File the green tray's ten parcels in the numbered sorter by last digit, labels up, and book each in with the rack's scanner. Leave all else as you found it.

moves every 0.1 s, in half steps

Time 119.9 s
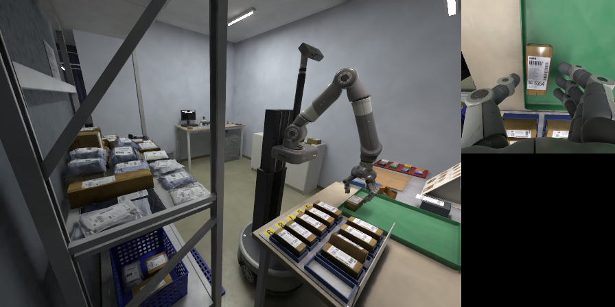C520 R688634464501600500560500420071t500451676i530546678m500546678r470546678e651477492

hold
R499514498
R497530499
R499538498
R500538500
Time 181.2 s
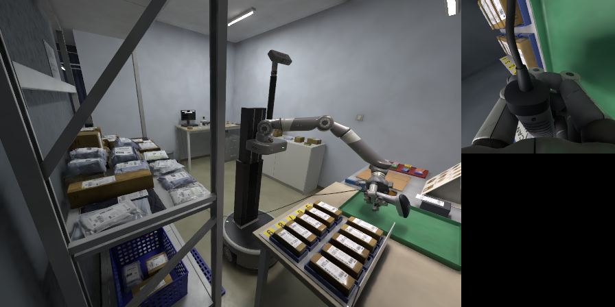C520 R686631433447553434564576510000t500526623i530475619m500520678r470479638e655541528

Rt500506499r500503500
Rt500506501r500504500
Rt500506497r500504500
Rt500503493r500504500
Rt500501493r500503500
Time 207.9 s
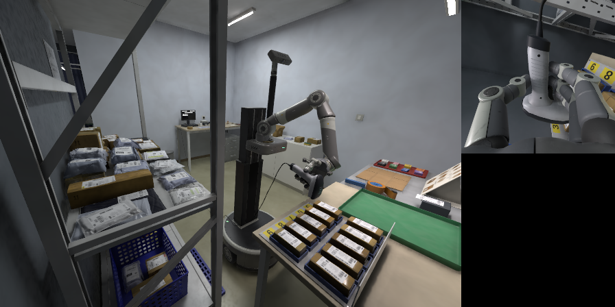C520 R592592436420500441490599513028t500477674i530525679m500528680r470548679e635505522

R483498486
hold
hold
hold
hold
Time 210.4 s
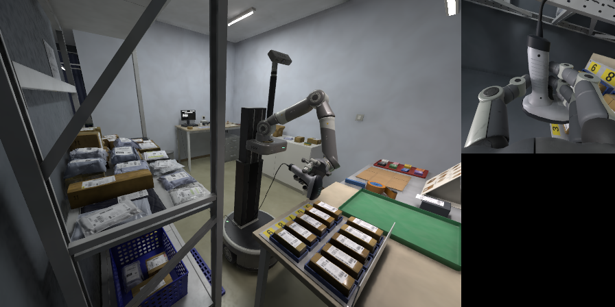C520 R590592434420500440490598514028t500477674i530525679m500528680r470551679e634504521

hold
R488498481e490502487
R474498461e484508474
R458500440e480512465
R453500427e476516460
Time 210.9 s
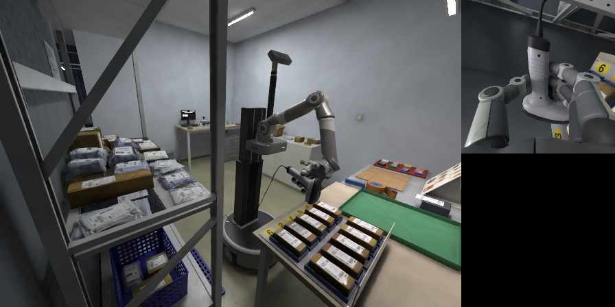C520 R583591424419500441490598514028t500477674i530525679m500528680r470551679e631506516

R451500423500498500500e473518459
R452498425e474518461
R463498444e478512470
R476498465
R490498482
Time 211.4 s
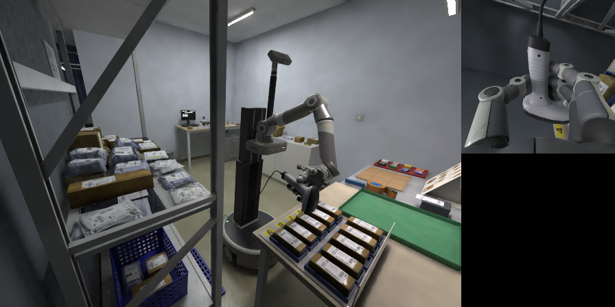C520 R573591409420500441490598514028t500477674i530525679m500528680r470551679e625511507

hold
hold
hold
hold
Rr500488499
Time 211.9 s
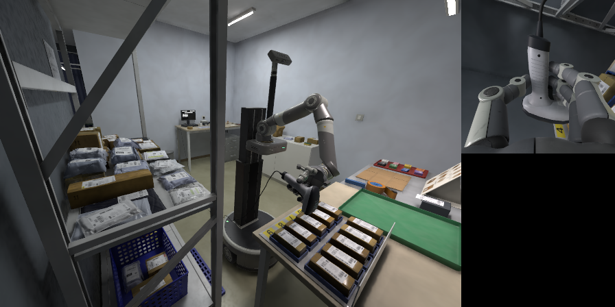C520 R573591408420500440490598514028t500477674i530525679m500528680r470551679e625511507

Rr500489501
Rr500485499
Rr500485498
Rm500482494r500483497
Rr500484497
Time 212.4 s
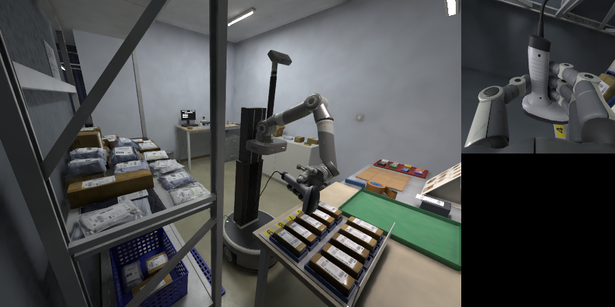C520 R573591408420500440490598514028t500477674i530525679m500528680r470538678e625511507

Rr500484497
hold
hold
hold
Rr500514500
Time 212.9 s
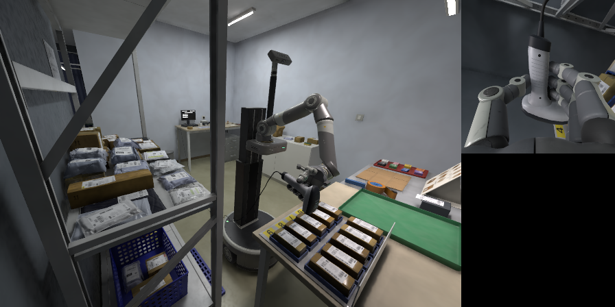C520 R573591408420500440490598514028t500477674i530525679m500528680r470537678e625511507

Rr500515501
Rr500516501
Rm500481494r500514499
Rr500503499
Rr500497499
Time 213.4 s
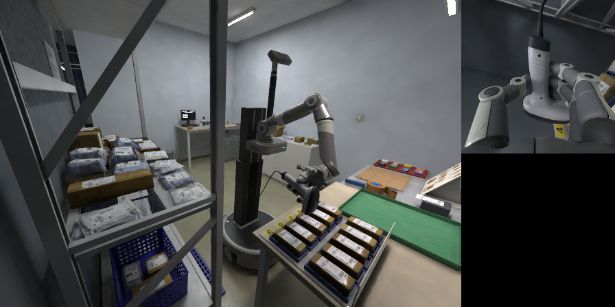C520 R573591408420500440490598514028t500478674i530526679m500529680r470556678e625511507

hold
hold
hold
hold
hold
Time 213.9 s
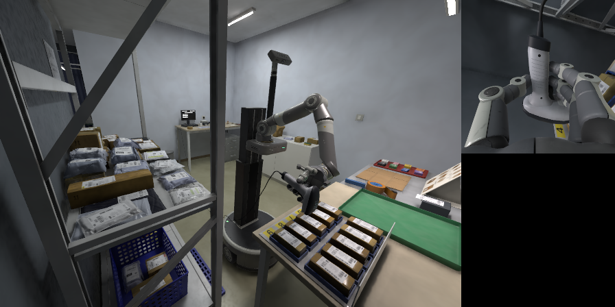C520 R573591408420500440490598514028t500478674i530526679m500529680r470551678e625511507

hold
hold
R497500497
R481500487
R459498472
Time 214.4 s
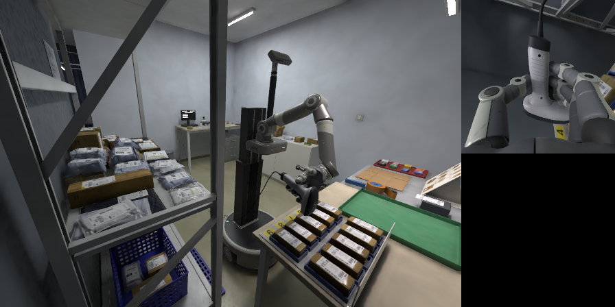C520 R571591407420500440490598514028t500478674i530526679m500529680r470551678e624511506

R439496457
R431496447
R444498457
R462498473e474504481
R482498488
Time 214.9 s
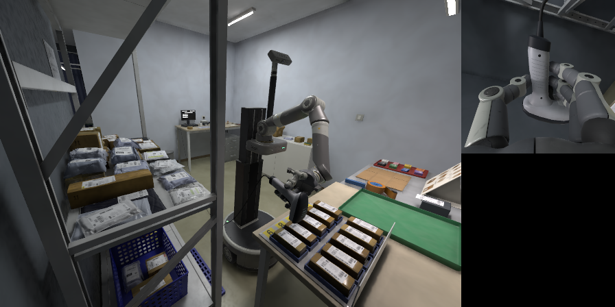C520 R556591396420500441490598514028t500478674i530526679m500529680r470551678e617514499

hold
hold
hold
hold
R500498500r500495500
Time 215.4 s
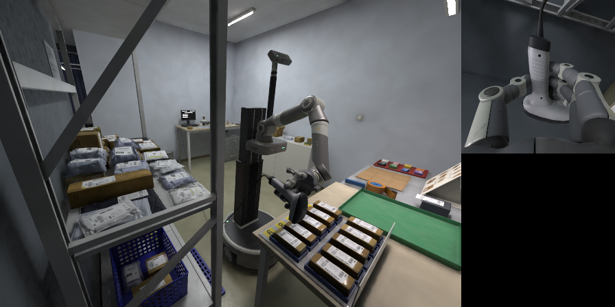C520 R556591395420500440490598514028t500478674i530526679m500529680r470551678e616514498

Rr500488501
Rr500485499
Rr500485499
Rr500484497
Rr500484497
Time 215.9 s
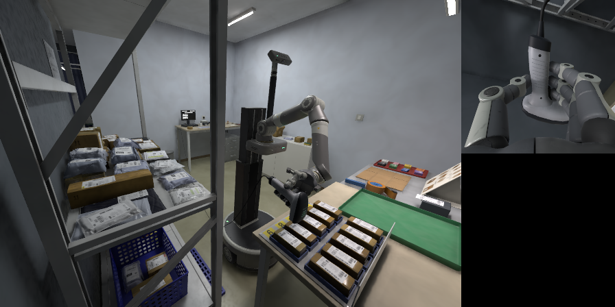C520 R556591395420500440490598514028t500478674i530526679m500529680r470539678e616514498

Rr500484497
hold
hold
hold
Rr500503500
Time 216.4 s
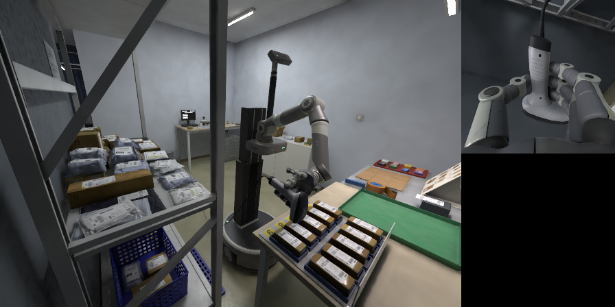C520 R556591395420500440490598514028t500477674i530526679m500528680r470538678e616514498

Rr500515500
Rr500516501
Rr500516500
Rr500507500
Rm500480494r500499499
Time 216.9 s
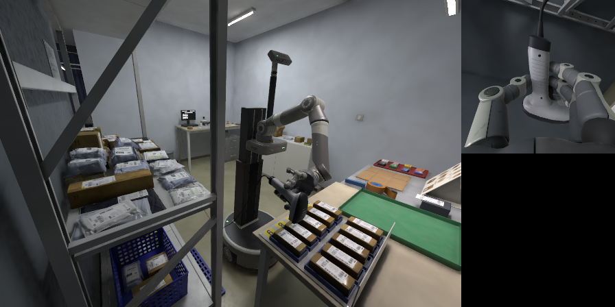C520 R556591395420500440490598514028t500478674i530526679m500529680r470557679e616514498

Rr500494500
hold
hold
hold
R504500498
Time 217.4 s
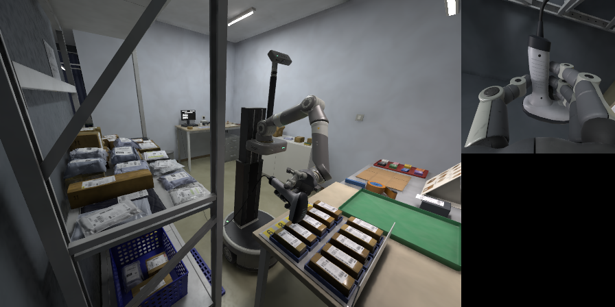C520 R556591395420500440490598514028t500478674i530526679m500529680r470551679e616514498

R518500486
R537498471
R557498455
R570500445
R574500439
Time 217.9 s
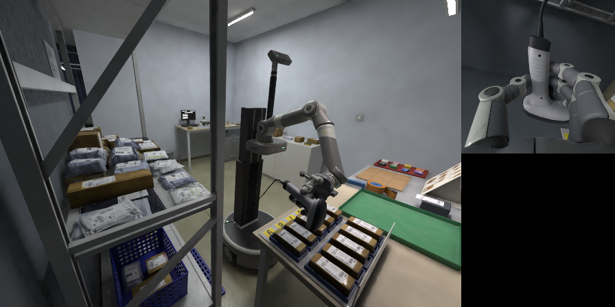C520 R568591386420500440490598514028t500478674i530526679m500529680r470551679e619520497

R569498443e507548482
R553498457
R534498472
R516500486
R505498496
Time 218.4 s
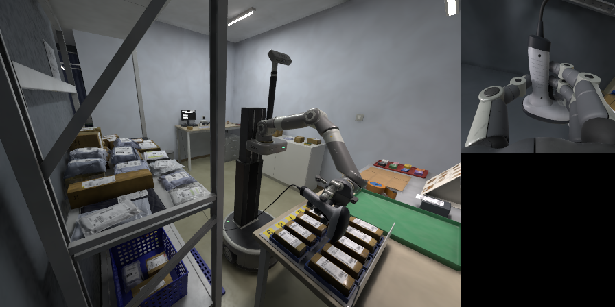C520 R580591376420500441490598514028t500478674i530526679m500529680r470551679e621530493

R500498500
hold
hold
Rr500498499
Rr500486500
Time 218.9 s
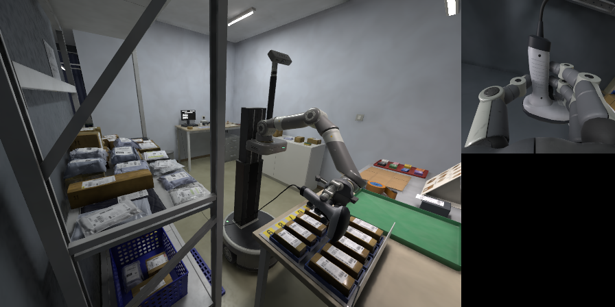C520 R580591376420500440490598514028t500478674i530526679m500529680r470550679e621530493

Rr500484499
Rr500486499
Rr500484497
Rr500484497
Rr500484497
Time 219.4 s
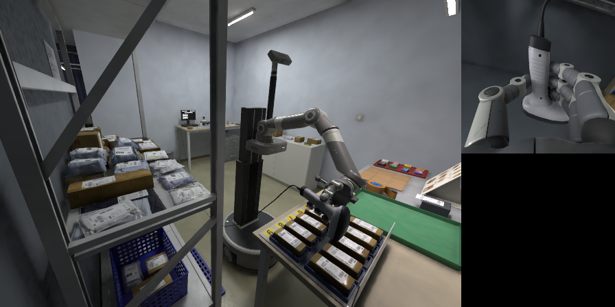C520 R580591376420500440490598514028t500478674i530526679m500528680r470538678e621530493

Rr500484496
hold
hold
hold
Rr500514500
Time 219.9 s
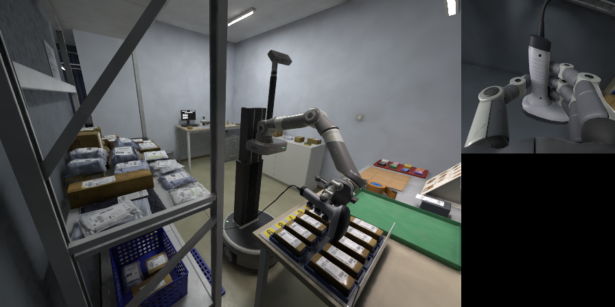C520 R580591376420500440490598514028t500477674i530526679m500528680r470538678e621530493

Rr500515501
Rr500517501
Rr500515499
Rr500503499
Rr500496499
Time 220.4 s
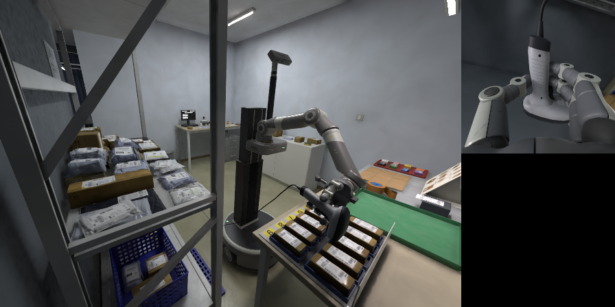C520 R580591376420500440490598514028t500478674i530526679m500529680r470557678e621530493

hold
hold
hold
hold
R503498503
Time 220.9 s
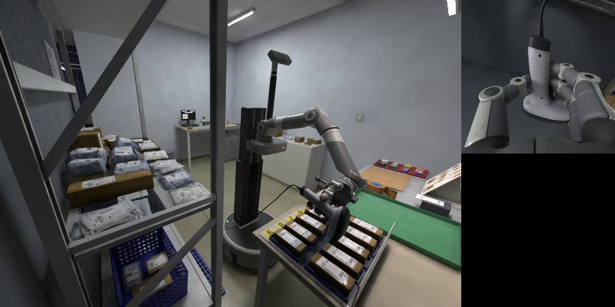C520 R580591376420500440490598514028t500478674i530526679m500529680r470552678e621530493

R520498515
R540498531
R562498547
R572498554
R559498544
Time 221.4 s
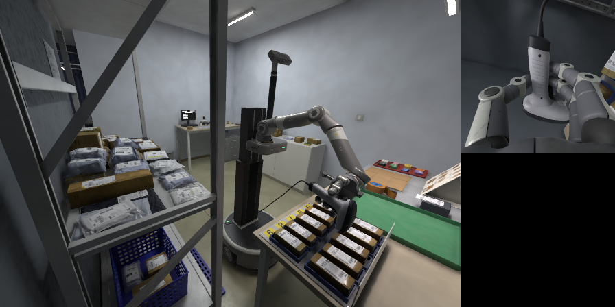C520 R595591386420500440490598514028t500478674i530526679m500529680r470551678e628527500

R539500529e515496515
R519500513
hold
hold
hold
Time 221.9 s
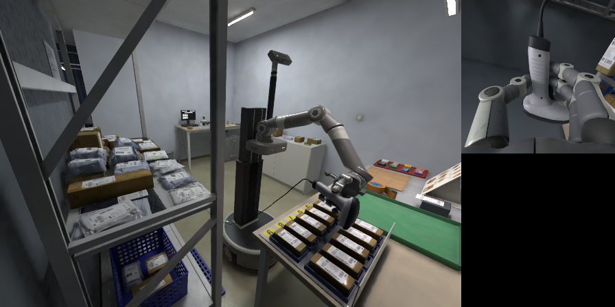C520 R598591389420500440490598514028t500478674i530526679m500529680r470551678e630526502

hold
Rr500493500
Rr500489501
Rr500486500
Rr500486499
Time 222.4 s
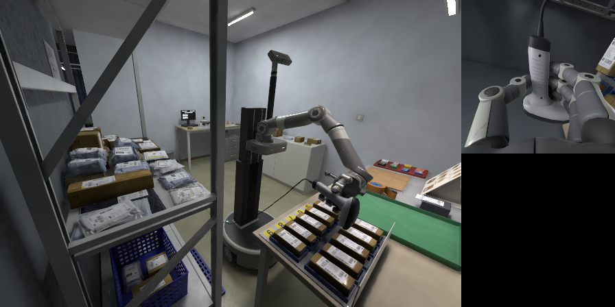C520 R598591389420500440490598514028t500478674i530526679m500529680r470544679e630527502

Rr500484498
Rr500484497
Rr500484497
Rr500484497
hold
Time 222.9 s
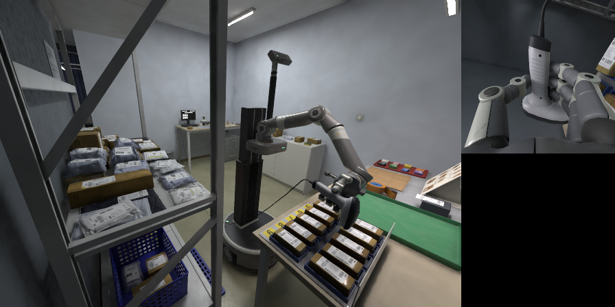C520 R598591389420500440490598514028t500478674i530526679m500528680r470538678e630527502

hold
hold
Rr500514500
Rr500515501
Rr500516501
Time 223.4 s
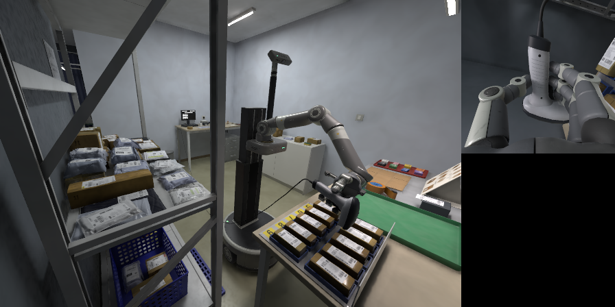C520 R598591389420500440490598514028t500478674i530526679m500529680r470547679e630527502

Rr500515499
Rr500503499
Rr500497499
hold
hold
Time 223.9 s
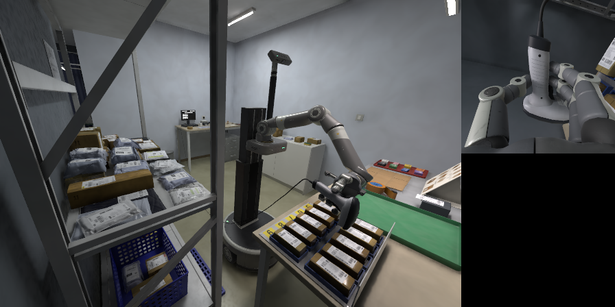C520 R598591389420500440490598514028t500478674i530526679m500529680r470553678e630527502

hold
hold
R518500516
R540500532
R562498547
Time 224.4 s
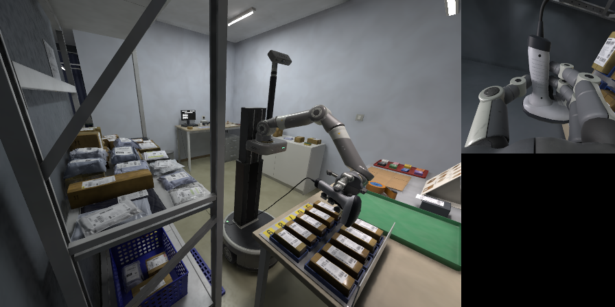C520 R604591394420500440490598514028t500478674i530526679m500529680r470552678e633526504

R566498552
R554500544
R537498530
R517498514
hold
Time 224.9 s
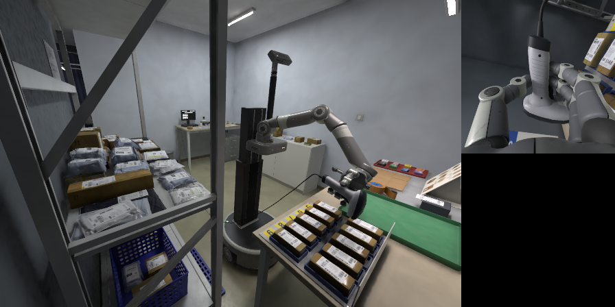C520 R615591402420500440490598514028t500478674i530526679m500529680r470552678e639525511

hold
hold
hold
Rr500495500
Rr500488501
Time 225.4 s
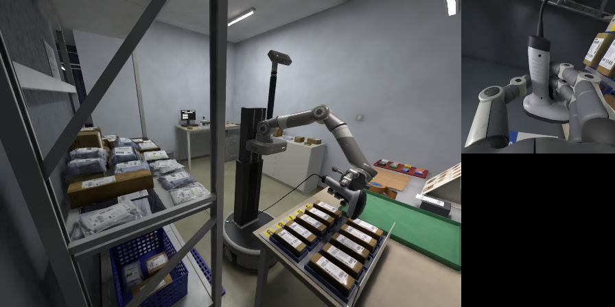C520 R615591402420500440490598514028t500478674i530526679m500529680r470550678e639526511

Rr500485500
Rr500486499
Rr500483497
Rr500484497
Rr500484497
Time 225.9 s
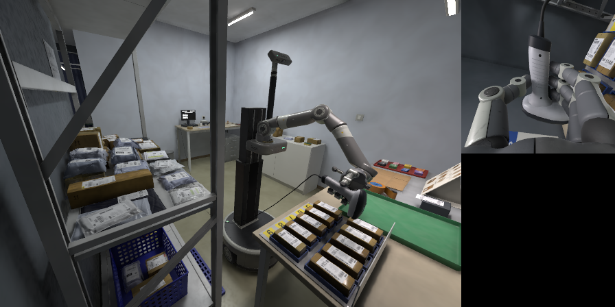C520 R615591402420500440490598514028t500478674i530526680m500529680r470539678e639526511

Rr500484496
hold
hold
hold
Rr500510500
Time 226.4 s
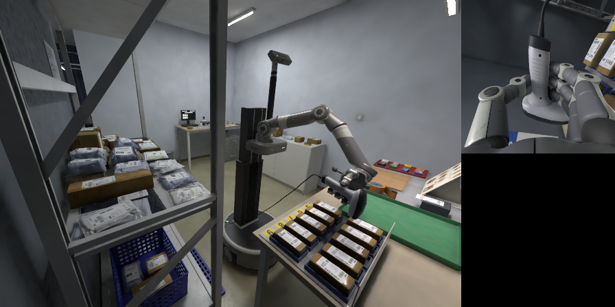C520 R615591402420500440490598514028t500477674i530526679m500528680r470538678e639526511

Rr500515500
Rr500516501
Rr500516500
Rr500504500
Rr500497499
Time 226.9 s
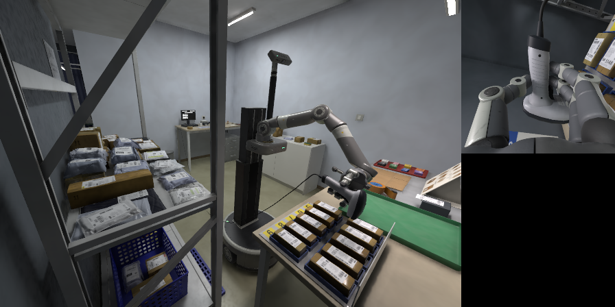C520 R615591402420500440490598514028t500478674i530526679m500529680r470557679e639526511

Rr500493500
hold
hold
hold
hold
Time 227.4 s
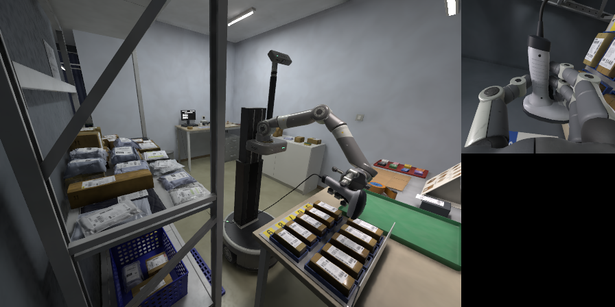C520 R615591402420500440490598514028t500478674i530526679m500529680r470551679e639526511

R519500498e500508496
R540500496
R559500494
R567500494
R557498497
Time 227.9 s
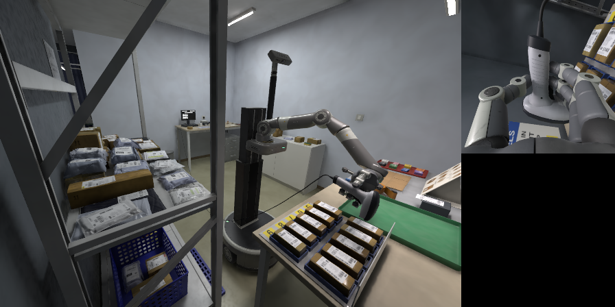C520 R629591401420500440490598514028t500478674i530526679m500529680r470551679e642532511

R535498496
R516498497
hold
hold
hold
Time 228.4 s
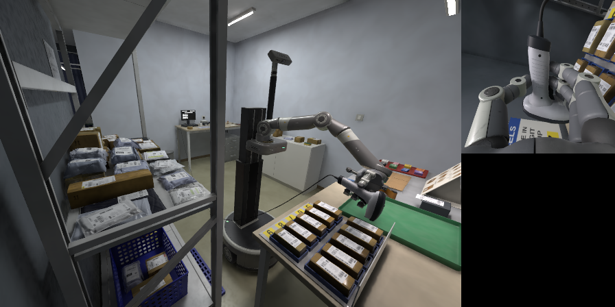C520 R632591401420500440490598514028t500478674i530526679m500529680r470551679e643536511

hold
Rr500494500
Rr500488501
Rr500485499
Rr500485499
